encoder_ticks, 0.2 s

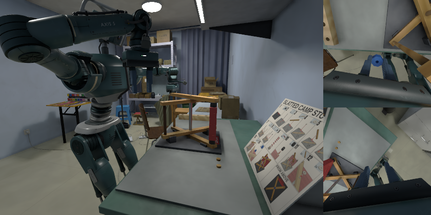R joints 115 64 -92 115 109 -105 -87, 377 -283 334, -1 -1 -100, -65 -76 2, 43. L joints 107 74 -108 130 -87 86 45, 339 289 198, 0 0 -100, -17 -99 0, 29. Torso joints 427. Base. Camera 607 -764 375, -31 93 -19, 95 31 -3
3355,2781,1001,3358,3284,858,1061,43,3267,2894,820,3524,1055,3025,2561,29,427,0,0,2048

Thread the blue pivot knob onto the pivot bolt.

3357,2779,1002,3355,3286,856,1060,43,3313,2850,849,3473,1123,3070,2594,1,425,0,0,2048
